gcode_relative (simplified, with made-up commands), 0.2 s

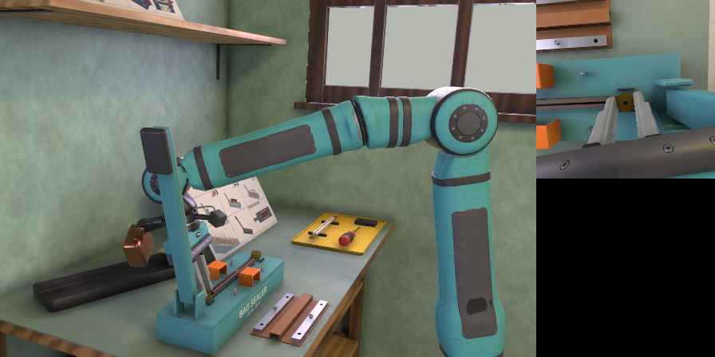R 471 367 889, -29 -14 -95, -43 90 0, 22. Camera -184 1004 1305, 61 -77 -21, -78 -63 3

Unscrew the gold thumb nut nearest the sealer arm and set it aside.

G91 G1 X-0.7 Y0.1 Z0.0 A0.2 B-0.4 C-10.5 S37.2
